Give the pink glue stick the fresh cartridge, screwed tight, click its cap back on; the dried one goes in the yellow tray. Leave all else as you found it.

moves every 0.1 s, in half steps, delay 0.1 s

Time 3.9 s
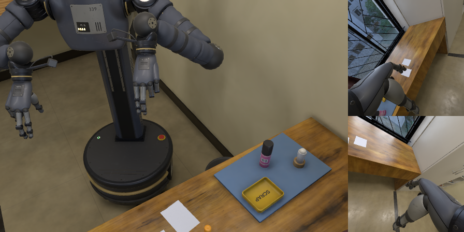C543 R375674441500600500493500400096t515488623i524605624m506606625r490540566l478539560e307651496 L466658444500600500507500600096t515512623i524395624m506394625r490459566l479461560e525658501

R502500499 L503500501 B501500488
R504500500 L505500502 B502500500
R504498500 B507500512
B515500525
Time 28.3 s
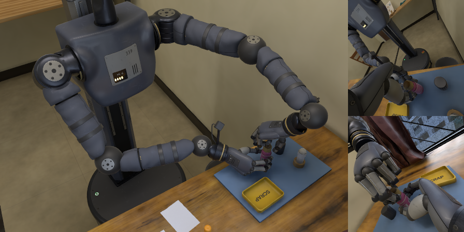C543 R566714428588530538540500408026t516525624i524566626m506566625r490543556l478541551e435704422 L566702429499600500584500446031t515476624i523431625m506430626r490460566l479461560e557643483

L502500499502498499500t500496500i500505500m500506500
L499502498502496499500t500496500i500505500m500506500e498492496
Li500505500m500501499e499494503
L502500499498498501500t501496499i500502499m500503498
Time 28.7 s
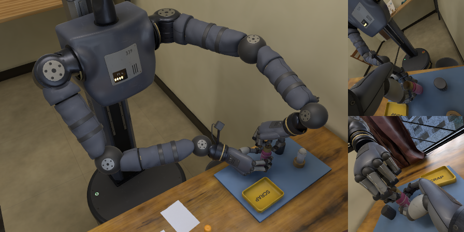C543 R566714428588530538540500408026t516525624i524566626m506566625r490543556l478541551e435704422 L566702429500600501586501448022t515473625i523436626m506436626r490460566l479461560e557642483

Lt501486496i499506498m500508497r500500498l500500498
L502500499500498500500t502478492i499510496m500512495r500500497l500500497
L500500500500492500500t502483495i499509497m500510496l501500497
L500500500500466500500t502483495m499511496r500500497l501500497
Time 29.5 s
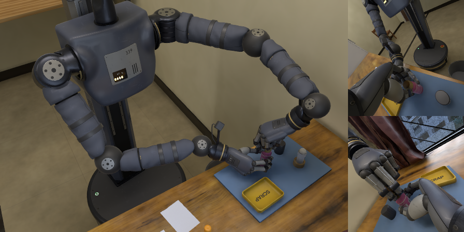C543 R566714428588530538540500408026t516525624i524566626m506566625r490543556l478541551e435703422 L567702429500600501600500499019t515471624i524437625m506437625r490460561l479461555e562642493

Rt501535486 L500500500500386500500t503476491i498512496m500513494r500499497l500499498e529490622
L502500499500390500500l500499498
L502500499499394498500e511476595
L502500499497406499500r500499499l500499499
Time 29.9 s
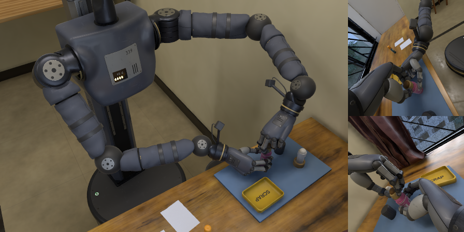C543 R566714428588530538540500408026t516525624i524566626m506566625r490543556l478541551e435703422 L567702429500600502568499573019t515470624i524437625m506437625r490459558l479460552e569640517

L500500500497422499500e500466548
L500500500500432500500
L500500500500434500500t502476492m499513495r499499499l500499499e497460519
L502498499500436500500e495454504
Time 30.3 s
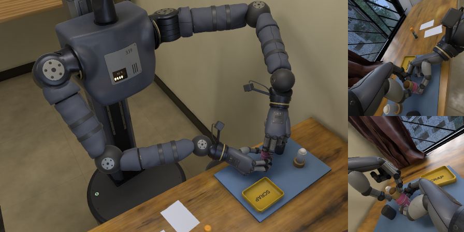C543 R566714428588530538540500408026t516525624i524566626m506566625r490543556l478541551e435703423 L567702429500600501517499598019t515471624i524437625m506437625r490459557l478459552e569634528

L500500500500438500500
L500500500500440500500
L502500499500436500500e498488486
L502500499500428500500
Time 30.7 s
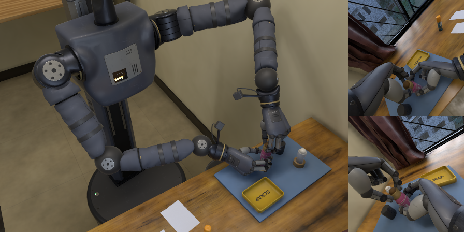C543 R566714428588530538540500408026t516525624i524566626m506566625r490543556l478541551e435703422 L566702429499600501472499596019t515471624i524437625m506437625r490458556l478458551e568627528

L501500497500422500500
L501500497500412500500e497498441
L502500499502398499500
L502500499502388499500e485496402
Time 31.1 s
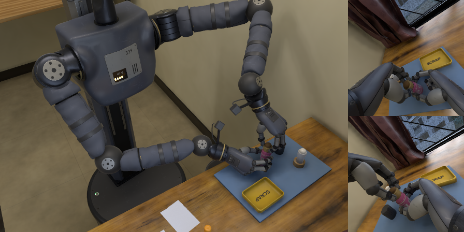C543 R566714429588530538540500408026t516525624i524566626m506566625r490543556l478541551e435703422 L567702429499600500422499562019t515471624i524437625m506437625r490458556l478458551e568626520

L501500497500386500500
L502500499502384499500e474508400
L502500499502384499500
L500500500502398499500e472514427
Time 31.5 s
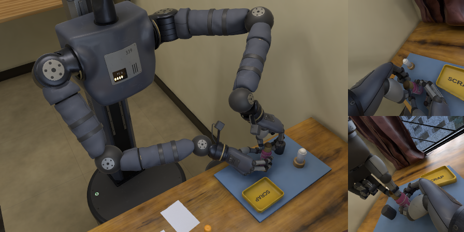C543 R566714428588530538540500408026t516525624i524566626m506566625r490543556l478541551e435703423 L567702429500600500402500482019t515471624i524438625m506437625r490458556l478458551e564627500

L500500500501420502500
L500500500501450502500
hold
L500500500500496500500
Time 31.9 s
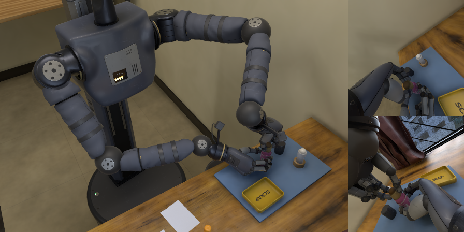C543 R566714428588530538540500408026t516525624i524566626m506566625r490543556l478541551e435703422 L567702429500600500422500437019t515471624i524438625m506437625r490458556l478458551e560630488

hold
Lt503477492m500512495r500499500
Lt501488497i499506499m500506498
L500500500500502500500t500501500i500499500m499500500r500501500
Lt500502500i500498500m500498500r500501500
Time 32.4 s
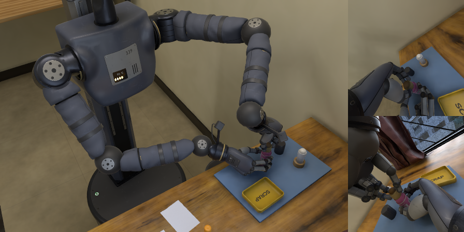C543 R566714428588530538540500408026t516525624i524566626m506566625r490543556l478541551e435703422 L567702429500600500423500437020t515471624i524437625m506437626r490457556l478458551e560630488

L502500499500502500500t500503500i500497500m500497500
L502500499500502500500t500503500i500496500m500496500
L500500500500504500500t500506500i500494500m500493500r500501502l500501502
L500500500500522500500t500504500r500501506l500501503
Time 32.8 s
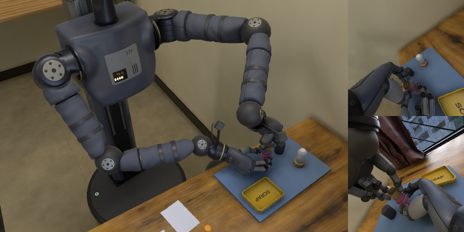C543 R566714428588530538540500408026t516525624i524566626m506566625r490543556l478541551e435703422 L567702429500600500422500438027t515475624i524433625m505433626r490459556l478458551e560630488

L500500500500550500500i500496500m501496499l501502506
L500500500500578500500l501501504e519478551
L502500499500600500500i499499500m501500500r500500502l500500503
L500500500501612502500r500500502l500500502e528484588
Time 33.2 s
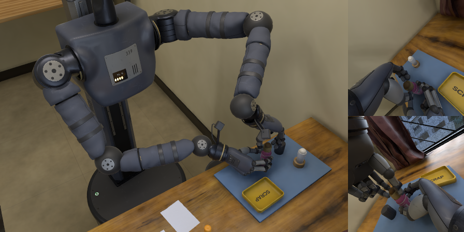C543 R566714428588530538540500408026t516525624i524566626m506566625r490543556l478541551e435704422 L567702429500600501403500478035t515479624i524428625m506428625r490460562l478460556e562628494

L500500500499614503500r500500502
L501502502498614501500r500500502e521498602
L501502502498614501500r500500502l501500501
L500500500498602501500r500500502
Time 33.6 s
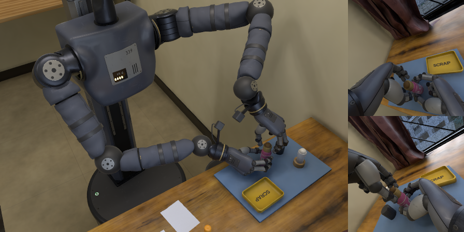C543 R566714428588530538540500408026t516525624i524566626m506566625r490543556l478541551e435703422 L567702429500600501419499559036t515479624i523428625m506428626r490460564l478460558e568626514

L502500499498584501500l500500501e500492548
L502500499499574503500l500501501
L502498499499568503500
L504500498498562501500
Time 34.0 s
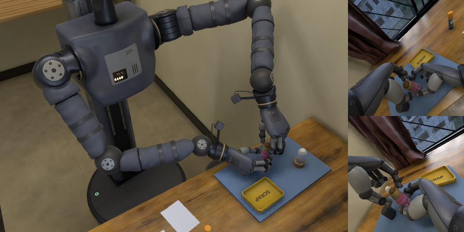C543 R566714428588530538540500408026t516525624i524566626m506566625r490543556l478541551e435703422 L566702429499600501470499595036t515479624i523428625m506428626r490460566l478461559e568625526

L504500498497558499500e504526509
L502500499500558500500
Rt503536486m499484494 L501502502500560500500
L500502500500566500500
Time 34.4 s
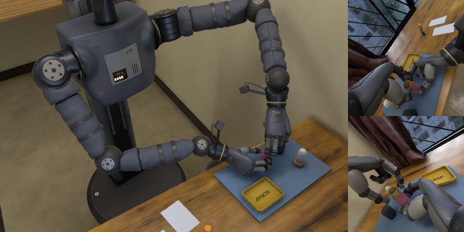C543 R566714428588530538540500408026t516525624i524566626m506566625r490543556l478541551e435703422 L567702429499600501513499599036t515479624i523428625m506428626r490460566l478461559e569629528

L500502500500572500500
L501500497500580500500
L501500497500596500500e496526428
L499502498500610500500
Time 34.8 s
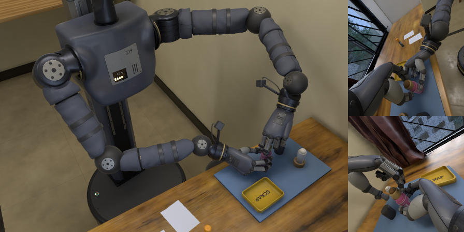C543 R566714428588530538540500408026t516525624i524566626m506566625r490543556l478541551e435703422 L567702429500600501564499577036t515479624i523428625m506428626r490460566l478461559e569637522

L499502498498616501500e479516392
L500502500500616500500
L500500500502616499500
L500500500502608499500e456502393
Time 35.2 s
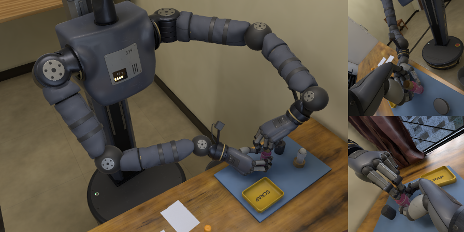C543 R566714428588530538540500408026t516525624i524566626m506566625r490543556l478541551e435703422 L567702429499600499600501502036t515479624i523428625m506428626r490460566l478461559e565641500

L502500499502588499500
L502498499501562497500
L503500501501532497500
hold
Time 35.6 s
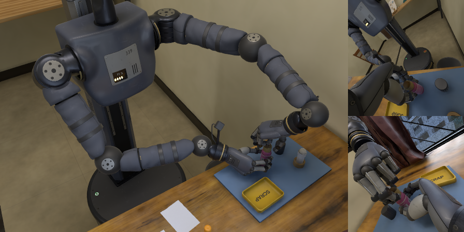C543 R566714428588530538540500408026t516525624i524566626m506566625r490543556l478541551e435703422 L566702429499600500585501448036t515479624i523428625m506428626r490460566l478461559e558641484

hold
hold
L499500498t500495500i500505500m500506500
hold
L501500497500498500500i500505500m500506500
